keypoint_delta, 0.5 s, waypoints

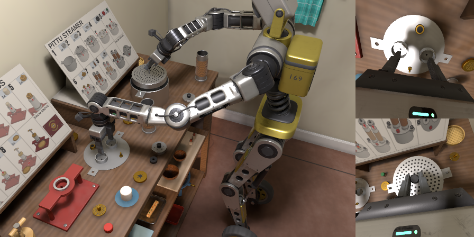R -124 870 1296, -56 79 24, 39 0 92, 21. L -277 1001 944, 0 100 0, 34 0 94, 70. Base. Camera 1051, 0 68 74, 100 -1 0

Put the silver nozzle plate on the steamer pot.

R500569498508500518492500481 L499530498485501462513501537
